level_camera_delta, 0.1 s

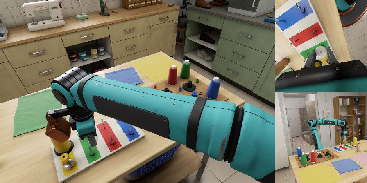R -182 478 348, 0 100 1, 30 1 -95, 35. Camera 579, -3 63 78, 100 6 0

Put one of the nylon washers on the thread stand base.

R484508493500495501491
